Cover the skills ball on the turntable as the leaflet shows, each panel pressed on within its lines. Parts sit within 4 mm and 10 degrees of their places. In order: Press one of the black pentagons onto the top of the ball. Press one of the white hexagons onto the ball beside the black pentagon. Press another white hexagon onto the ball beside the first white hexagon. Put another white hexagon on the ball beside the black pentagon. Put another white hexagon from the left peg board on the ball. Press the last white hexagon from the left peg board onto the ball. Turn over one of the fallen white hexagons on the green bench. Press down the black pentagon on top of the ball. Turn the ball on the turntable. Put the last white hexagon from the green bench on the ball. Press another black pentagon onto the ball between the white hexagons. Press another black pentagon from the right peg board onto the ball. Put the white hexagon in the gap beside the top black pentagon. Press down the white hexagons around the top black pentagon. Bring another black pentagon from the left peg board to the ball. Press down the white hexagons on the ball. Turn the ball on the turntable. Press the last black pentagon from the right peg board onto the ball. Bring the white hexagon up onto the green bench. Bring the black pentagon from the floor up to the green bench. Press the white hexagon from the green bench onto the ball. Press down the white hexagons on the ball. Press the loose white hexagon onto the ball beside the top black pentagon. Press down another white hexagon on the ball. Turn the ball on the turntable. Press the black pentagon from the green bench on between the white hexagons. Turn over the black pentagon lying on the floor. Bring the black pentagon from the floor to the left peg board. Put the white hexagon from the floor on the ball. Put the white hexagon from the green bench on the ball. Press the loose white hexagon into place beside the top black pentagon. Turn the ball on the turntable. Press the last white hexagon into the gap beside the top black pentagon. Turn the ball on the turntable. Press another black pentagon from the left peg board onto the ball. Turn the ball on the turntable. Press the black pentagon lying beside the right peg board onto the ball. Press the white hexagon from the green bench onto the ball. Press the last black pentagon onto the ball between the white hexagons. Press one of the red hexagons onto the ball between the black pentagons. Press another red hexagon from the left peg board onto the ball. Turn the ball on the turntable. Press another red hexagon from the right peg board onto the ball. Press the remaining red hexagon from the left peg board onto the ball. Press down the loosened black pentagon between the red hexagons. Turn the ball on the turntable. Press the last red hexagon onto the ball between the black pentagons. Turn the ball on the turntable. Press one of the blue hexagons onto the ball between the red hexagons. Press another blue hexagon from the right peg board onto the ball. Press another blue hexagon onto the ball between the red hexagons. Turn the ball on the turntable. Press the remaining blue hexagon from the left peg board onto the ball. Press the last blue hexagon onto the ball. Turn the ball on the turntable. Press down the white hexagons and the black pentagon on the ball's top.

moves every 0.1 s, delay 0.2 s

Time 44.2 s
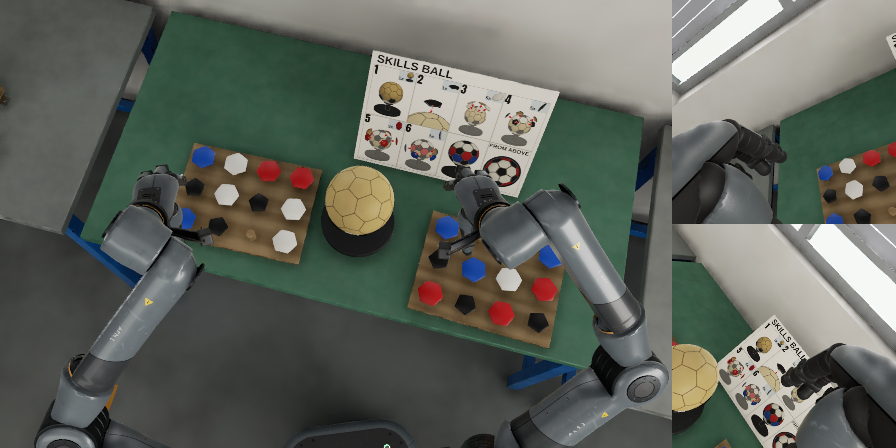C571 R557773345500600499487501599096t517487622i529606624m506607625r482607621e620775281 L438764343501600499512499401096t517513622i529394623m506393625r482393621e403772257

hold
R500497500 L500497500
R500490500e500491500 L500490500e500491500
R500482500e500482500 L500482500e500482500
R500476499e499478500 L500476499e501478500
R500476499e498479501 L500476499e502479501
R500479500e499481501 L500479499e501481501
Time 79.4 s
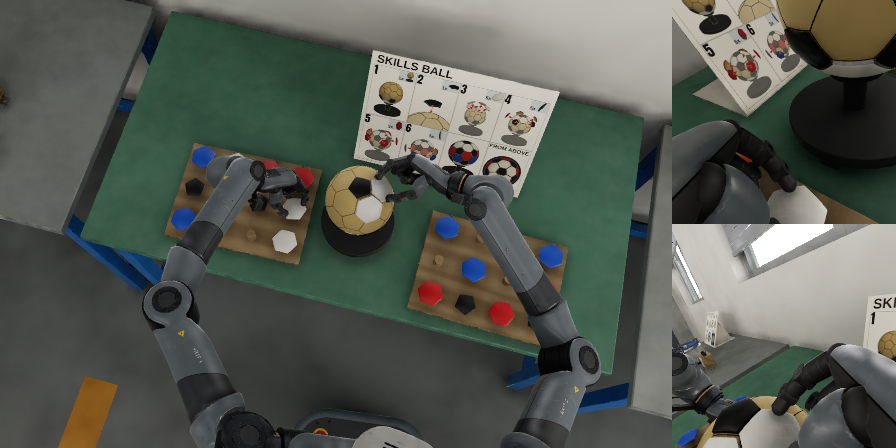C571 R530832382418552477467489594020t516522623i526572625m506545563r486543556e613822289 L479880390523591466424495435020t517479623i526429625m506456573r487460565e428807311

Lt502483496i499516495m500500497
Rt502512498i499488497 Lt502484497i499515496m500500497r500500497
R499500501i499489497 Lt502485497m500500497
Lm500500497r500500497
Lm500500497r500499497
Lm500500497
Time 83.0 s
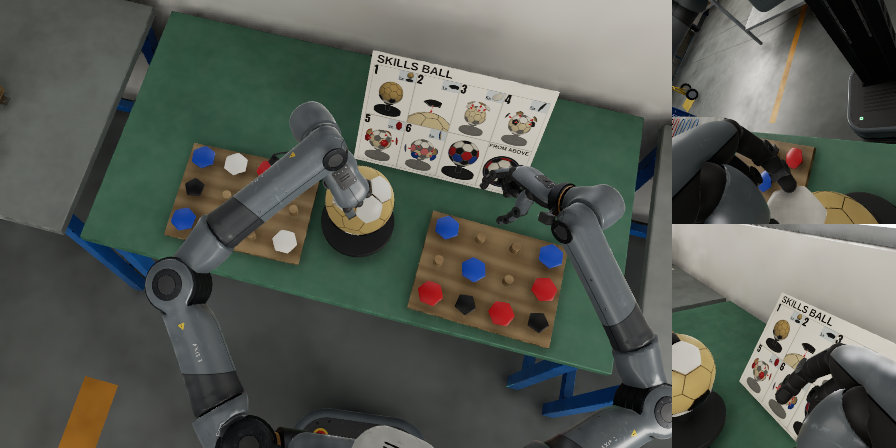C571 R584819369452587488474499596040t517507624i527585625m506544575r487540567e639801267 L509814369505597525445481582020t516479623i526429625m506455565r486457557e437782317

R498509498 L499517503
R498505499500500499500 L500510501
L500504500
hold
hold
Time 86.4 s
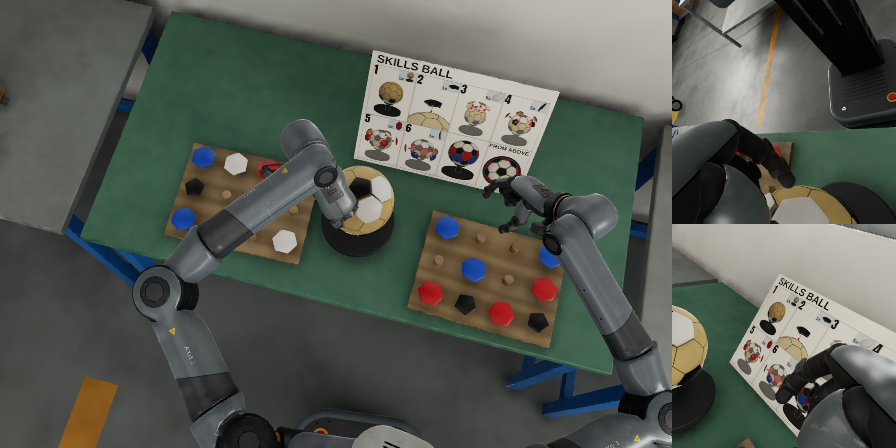C571 R586825367459591489475500597040t517507624i527585625m506544575r487540567e640801265 L502823369508595530449478583026t517483623i526425625m506456575r487460566e429786313

L475505505488477500500t500498500i500501500m500500499e488498491
L475512508488476500500m500501500
L476517510489476500500m500500501
L477524511489476500500
L478529513488476500500
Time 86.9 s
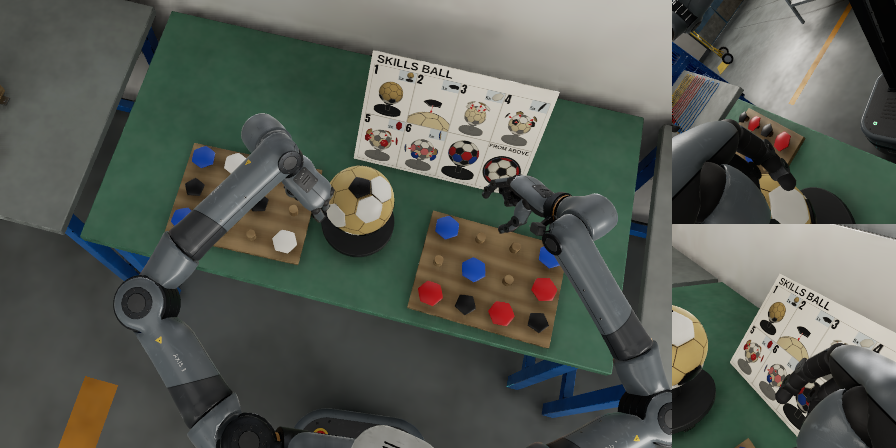C571 R585825367459591489475500597040t517507624i527585625m506544575r487540567e640802265 L489823369499599511419492558023t517481623i526427625m506456574r487460566e422785309

L479534513488476500500
L481537512489476500500e497509498
L483540511489476501500e497512498
L484541509489475501500e497515497
L488542506489476500500e498514498
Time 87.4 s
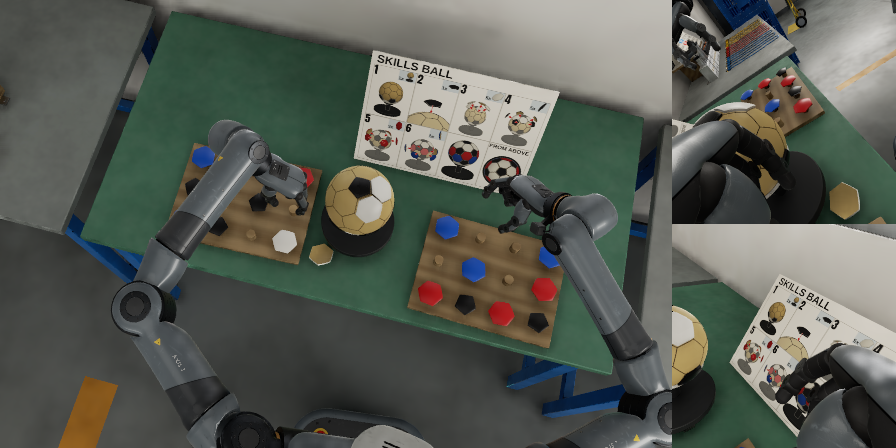C571 R585825367459591489475500597040t517507624i527585625m506544575r487540567e640802265 L478840375499599487401501516023t517481623i526426625m506456575r487460566e420790308

L491541504489476500500
L494538500490478500500
L496533497492481500500
L499528494494485500500
L501523493495489500500
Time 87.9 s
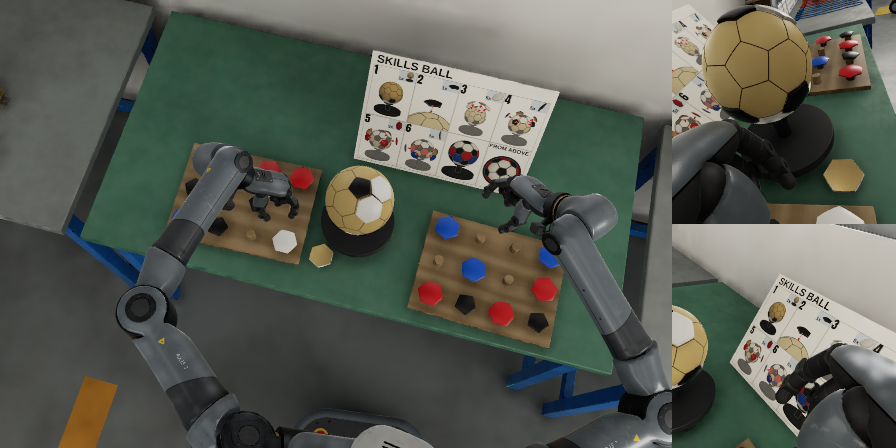C571 R585825367459591489475500597040t517507624i527585625m506544575r487540567e640801265 L472862378508594467404498471023t517481623i526426625m506456575r487460566e419799307

L502517493497493500500
L503512494
L502506496500499500500
hold
hold
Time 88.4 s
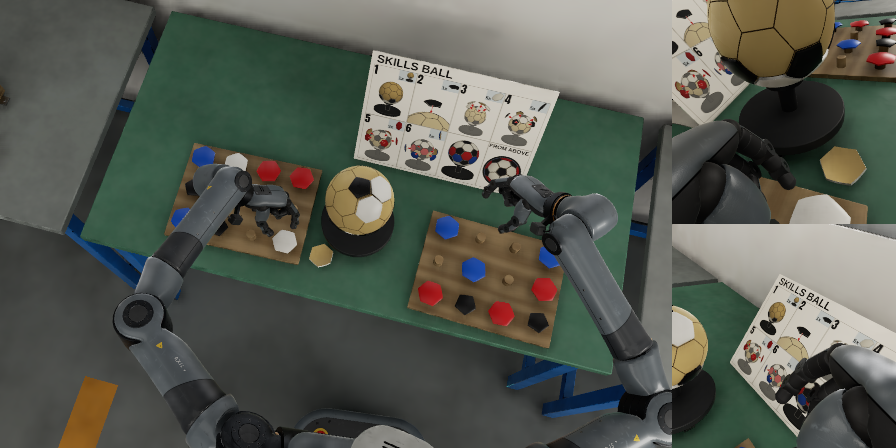C571 R585825367459591489475500597040t517507624i527585625m506544575r487540567e640801265 L473874374515591461411495454023t517481623i526426625m506456575r487460566e417803304

hold
L502503496
L504507491
L503509489
L502508491
L502507495
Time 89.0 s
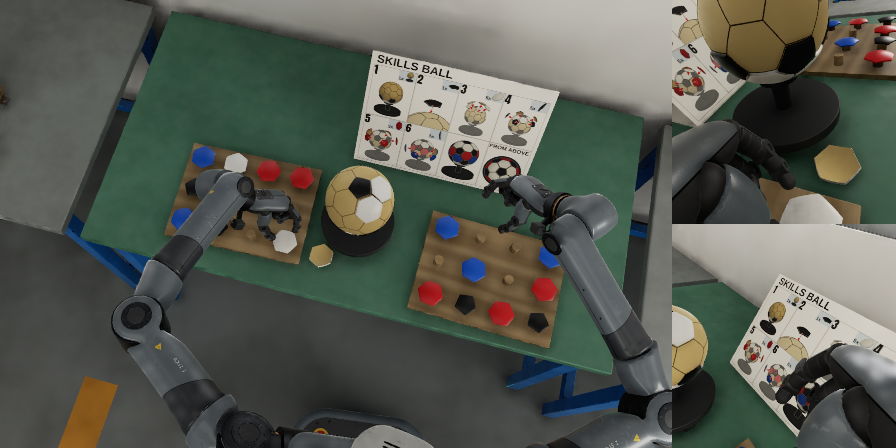C571 R585825367459591489475500597040t517507624i527585625m506544575r487540567e640801265 L474876372515591461411495454023t517481623i526426625m506456575r487460566e416803303

L501506499e501499501
L501505501
L500504501
hold
hold
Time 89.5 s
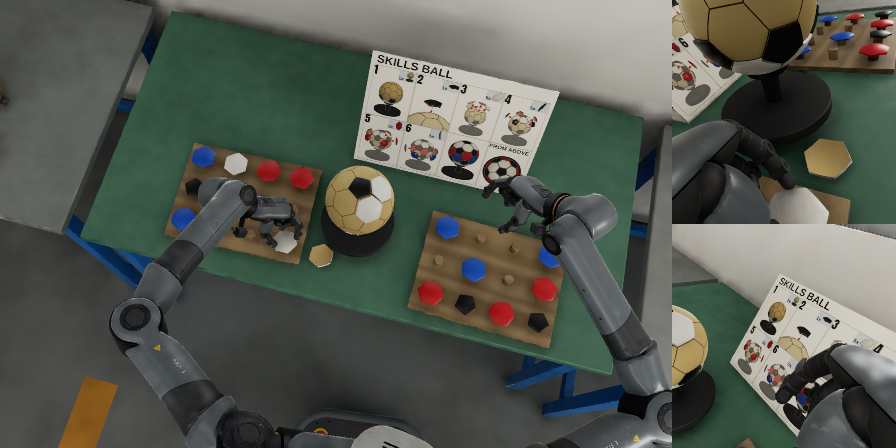C571 R585825367459591489475500597040t517507624i527585625m506544575r487540567e640802265 L474880370515591461411495454023t517481623i526426625m506456575r487460566e415803302

Lt499498501i499504500
Lt500497500i500504499m500500499
Lt500489499i499511498m500500497r500500498
Lt501482496i499518495r500500497
Lt501481495i499517495m500500497
Lm500500497r500500497
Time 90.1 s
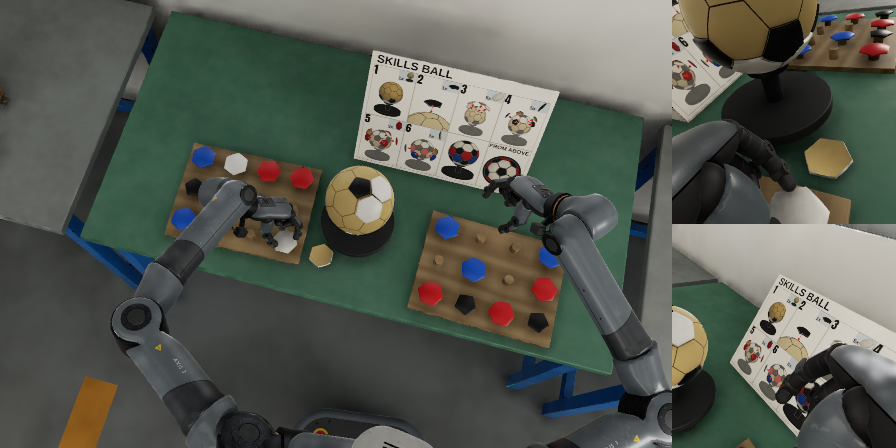C571 R585825367459591489475500597040t517507624i527585625m506544575r487540567e640802265 L474880370515591461411495454020t517480624i526429625m506456574r487460566e415804302

Lm500500497r500500497
Lt502481496m500500497
Lm500500497r500500497
hold
L500500500t502482496m500500497r500499497
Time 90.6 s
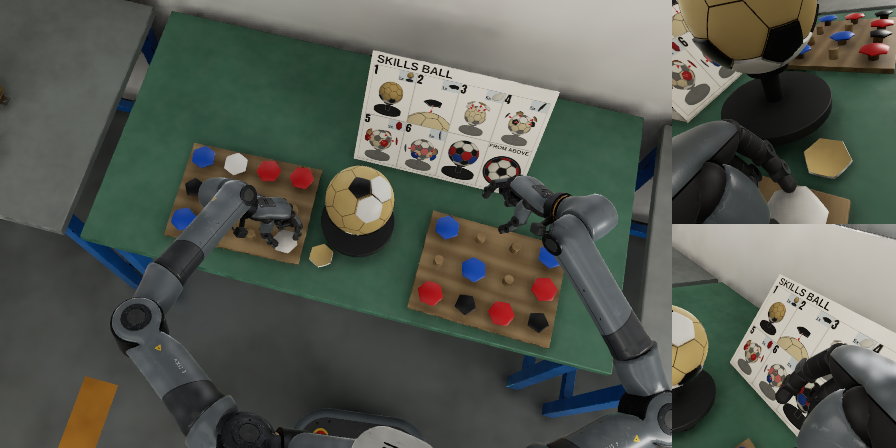C571 R585825367459591489475500597040t517507624i527585625m506544575r487540567e640802265 L474880370515591461411495454020t516479623i526429625m506456569r487460561e415804302

L500497500
L500492500t502486497i499513497m500500497r500499498
L501486500501500500500t502492499i500508499m500500497r500499498
L502478499501502500500t502494499i500506499m500499498r500499499
L503469499502505500500m500499500r500499500
